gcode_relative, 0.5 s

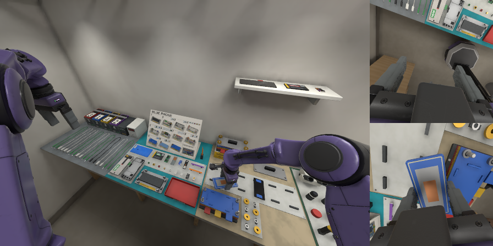R 522 -126 97, 1 0 -100, -95 -31 0, 60. L 416 568 468, 0 0 -100, 0 -100 0, 94. Base. Camera 135 18 765, 78 17 -60, 21 -98 0

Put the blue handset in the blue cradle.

T1 G91 G1 X-21.2 Y8.5 Z-0.5 A0.1 B-0.1 C-17.5 S51.5
